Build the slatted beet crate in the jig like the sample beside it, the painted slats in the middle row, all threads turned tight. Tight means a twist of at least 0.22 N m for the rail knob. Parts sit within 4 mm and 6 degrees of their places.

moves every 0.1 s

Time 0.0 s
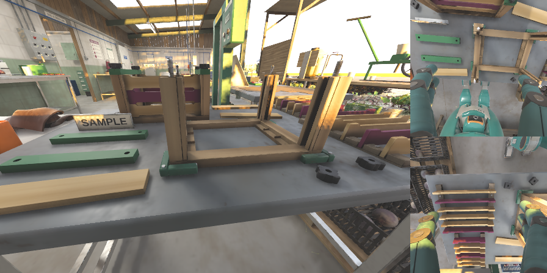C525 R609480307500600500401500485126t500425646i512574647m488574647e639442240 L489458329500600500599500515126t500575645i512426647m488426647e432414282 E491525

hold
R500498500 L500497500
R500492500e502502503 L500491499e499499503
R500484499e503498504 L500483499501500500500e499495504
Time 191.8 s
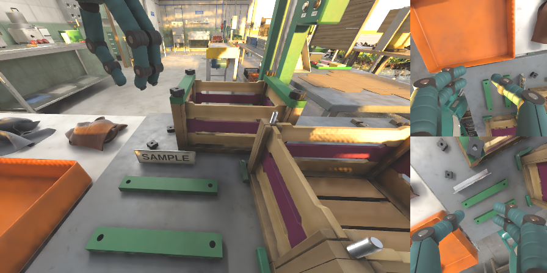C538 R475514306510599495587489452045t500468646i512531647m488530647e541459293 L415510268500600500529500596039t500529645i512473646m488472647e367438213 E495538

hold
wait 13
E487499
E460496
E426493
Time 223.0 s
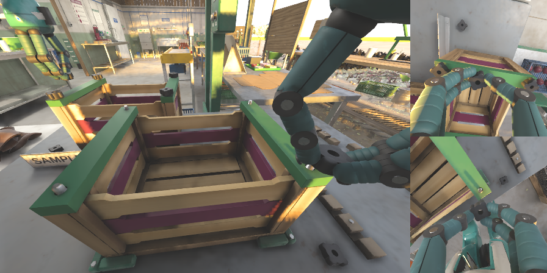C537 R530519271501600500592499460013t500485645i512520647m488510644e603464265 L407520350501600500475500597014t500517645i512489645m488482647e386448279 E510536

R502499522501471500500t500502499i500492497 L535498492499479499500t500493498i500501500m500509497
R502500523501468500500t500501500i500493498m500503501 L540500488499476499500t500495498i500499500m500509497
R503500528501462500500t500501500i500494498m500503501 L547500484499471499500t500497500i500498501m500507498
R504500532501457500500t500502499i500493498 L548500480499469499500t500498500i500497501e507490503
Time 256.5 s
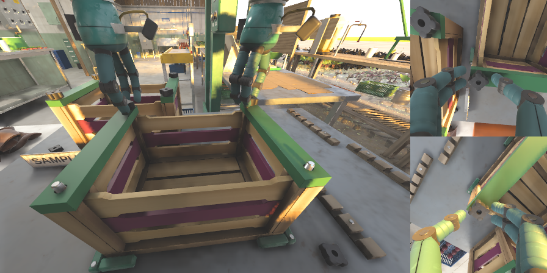C537 R529526323500600500440500420040t500471645i512528647m488527646e584470274 L462527316500600500527500404040t500529646i512472647m488472647e396448287 E510536

R498500498501449500500 L500500502500449499500
R499500498500449500500 L499500502500449500500
R499500498500448500500 L498500501500449500500
R500500498501448500500 L498500501500449500500e500496500
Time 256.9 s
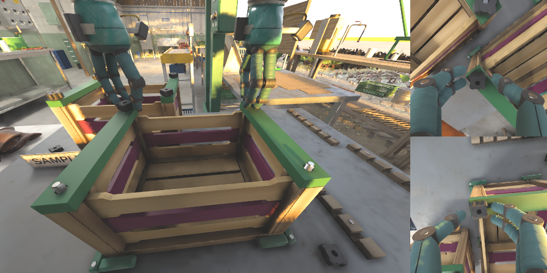C537 R528526323500600500513500401040t500471645i512528647m488528646e584469274 L462527317500600500586500449040t500529646i512472647m488472647e396448287 E510536

R501500498501448500500 L498500501500449500500
R501500498500448500500t500504500i500495500m500496500 L498500501500449500500t500495500i500504500m500504500
R501499499500448500500t500510500i500495500 L498498501501449500500i500505500m500505500
R501501498500452500500t500505500i500495500m500496500 L498500500500453500500t500495500i500505500m500505500e501496499
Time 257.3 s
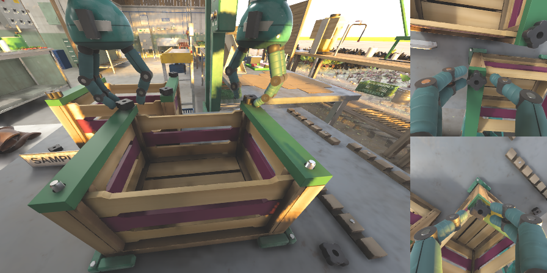C537 R528526322500600500580500439034t500475645i512526647m488525646e585468274 L461526318500600500597500524035t500526646i512475647m488474647e396446287 E510536

R501500498500470500500t500505500i500494500m500496500 L499501500500471500500t500495500i500505500m500499500
R501499499500489500500t500503500i500494500m500496500 L501500500500489500500t500495500i500505500m500498500
R500501500m500496500 Lt500497499i500502499m500504499
Rt500502499i500498499m500499500 Lt500488496i500509497m500514497
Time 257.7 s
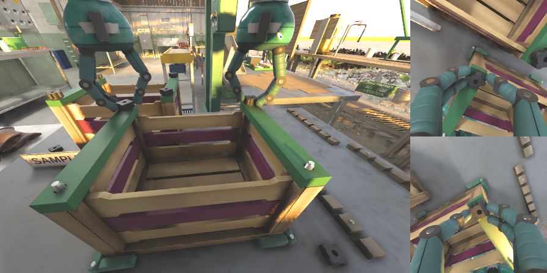C537 R529526321500600499593499463023t500480645i512520647m488521646e585468274 L461527318500600500587500549026t500521645i512480646m488475647e396446287 E510536

Rt500506498i500495498m500497499 Lt500479491i500516494m500521494
R499500500500504500500t500505498i500496498 L500499501500503500500t500498499i500501500m500502499
R499500501500520500500t500504499i500495498m500497499 L500499501500517500500t500496499i500500501m500506498
R499500501500538500500i500494499 L501499500500531500500t500498500i500496502m500504499
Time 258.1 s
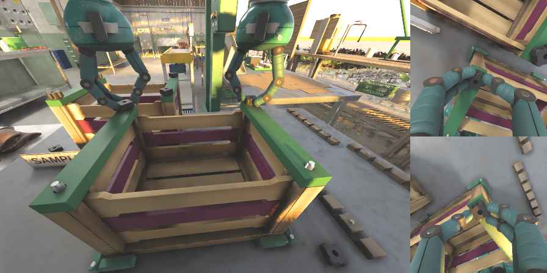C537 R528526321500600500587499451020t500482644i512520646m488518645e585468274 L461527318500600500592500539016t500515643i512486644m488478646e396446287 E510536

R499500502500547500500 L501500500500537500500t500496499i500501500m500507498
R499500502500549500500 L502500500500539500500t500495499i500502500
R499500502500549500500 L501500500500539500500t500497499i500501500m500505499
R500500502500547500500t500505499i500494498m500499500 L501500500500538500500t500495499i500502500m500507499e501499500
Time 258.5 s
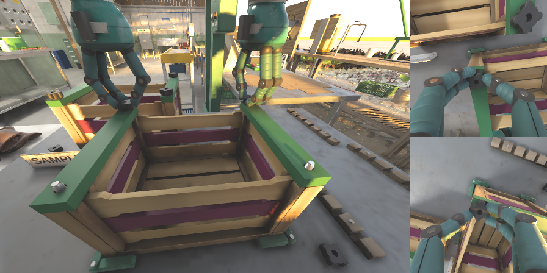C537 R528526322500600500533500406019t500482645i512520647m488517645e584469274 L462527317500600500599500483015t500515644i512487645m488479646e396447287 E510536

R500500502500541500500t500509497i500490497m500495499 L501500500501535500500t500486494i500508497m500514495
R500500501500534500500t500513495i500487496m500492498 L501500500501532500500t500476487i500516493m500522491
R500500501499530500500t500515494i500486495m500492497 L500500500500530500500t500475486i500515493m500524490
R500500501499530500500t500517493i500484494m500492497 L500500500500530500500t500476487i500512495
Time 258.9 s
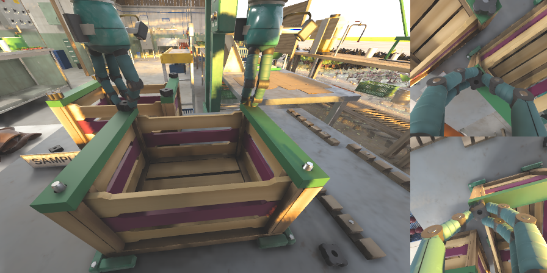C537 R528527323500600500480500402015t500483645i512519647m488511644e583470274 L462527317500600500578500438010t500513644i512492643m488480646e396448287 E510536

R501500501500530500500t500520491i500481493m500493497 L500500500500530500500t500477488i500511496m500523491
R501500500500530500500t500521489i500479491m500493497 L500499500500530500500i500510496m500522491e500498500
R501500500500530500500t500523488i500477490m500492496 L500500501500530500500t500478489m500521492
R501499500500528500500t500524487i500476489m500491496 L500500501501528500500i500509496
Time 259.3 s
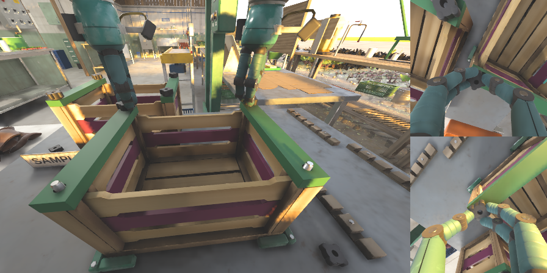C537 R529527324500600500440500420012t500485644i512519646m488509643e584470274 L462527316500600499544499410010t500513644i512492644m488480646e396448287 E510536

R500499500500518500500t500523488i500477490m500492497 L500499501501518500500t500479490m500520493
L500500502500508500500m500519493
R500499499 Lt500479490i500508497
Lt500480490i500507497m500518493
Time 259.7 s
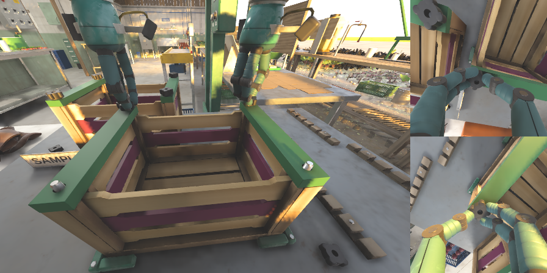C537 R529526324500600500429500430012t500485644i512519646m488509643e584470274 L462527316500600499530499405011t500514644i512492644m488481646e396448287 E510536

Rt500517492i500482493m500494498 Lt500485493i500505498m500514495
R500499499500502500500t500506498i500494498m500498499 Lt500495498i500502499m500505499
Rt500499500i500501500m500501500 L501499502t500501500i500499500m500499500
Rt500499500i500502500m500502500 Lt500502500i500498500m500498500
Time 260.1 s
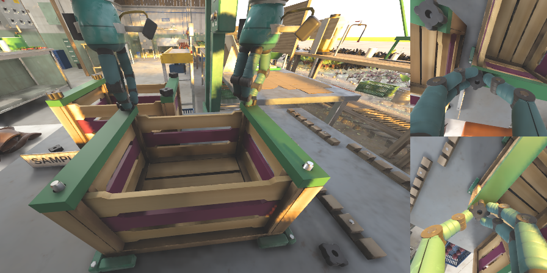C537 R529526324500600500428500431016t500482645i512520647m488510643e584470274 L462527316500600499530499405014t500516645i512491644m488479647e396448287 E510536

Rt500498499i500503500m500503500 Lt500502500i500496500m500497500
Rt500497499i500504499m500505500 Lt500503499i500495500m500497499
Rt500490500i500509500m500514502 Lt500511500i500486501m500490499
Rt500489501i500509500m500514503 Lt500513501i500486503m500491500
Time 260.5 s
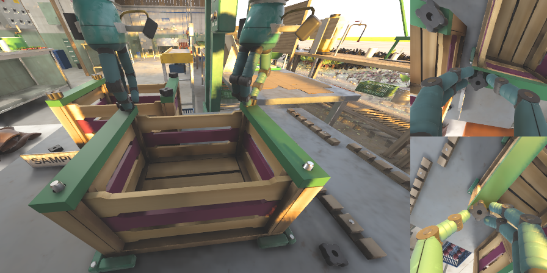C537 R529526323500600500427500431030t500475645i512527646m488519644e584470274 L462527317500600500529500404030t500524644i512482645m488472646e396448287 E510536

Ri500504500 Lt500509501i500488502m500495500
Rt500497501m500506502 Lt500503500m500501500
Ri500498500 Lm500503500
Rt500501500m500502500 Lt500499500i500498500
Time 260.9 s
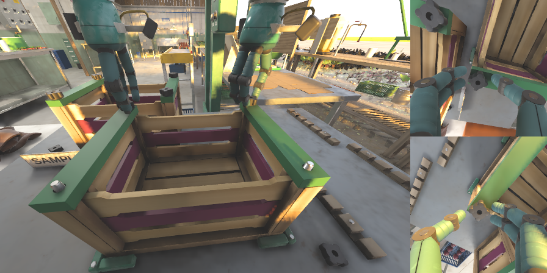C537 R529526323500600500427500431040t500470646i512529646m488527647e584470274 L462527316500600500529500404040t500529645i512473646m488471646e396448287 E510536

R500497500i500499500 L500498500
R500484500m500501500 L499485500
R502472498500501500500 L497472498500496500500
R515474485500507500500 L489476491500481500500
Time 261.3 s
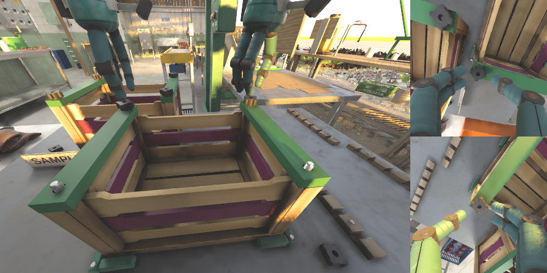C537 R530518322500600501426501433040t500471645i512528646m488528647e584467274 L461519316500600500535500406039t500529645i512472646m488472646e395445286 E510536

R529484471499513500500 L479490484500465500500
R537492463499517500500 L474499480500455500500e475491477
R539496461500518500500 L472502479500452500500
R539497461499518500500 L471504479500452500500
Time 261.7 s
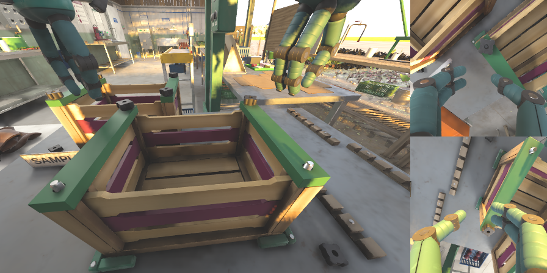C537 R546515306500600501411501453040t500471645i512528646m488528647e603465265 L449518307500600500586500448039t500529645i512472646m488472646e385442277 E510536

R539497462499518500500 L471504479500451500500
R539497462499519500500 L471504479500451500500
R539498461499519500500 L471504480499451499500
R539497461499518500500 L472504483499451499500
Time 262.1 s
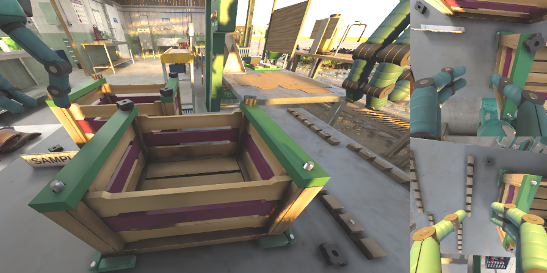C537 R562513289500600500402500480040t500471645i512528646m488528647e620463248 L437520299501600500598499520039t500529645i512472646m488472646e375441264 E510536

R539497462499518500500 L473504485499451500500
R538497462499518500500 L473504489500451501500
R538497462499518500500 L473504494500452500500
R539497462500518500500 L474503498500452500500
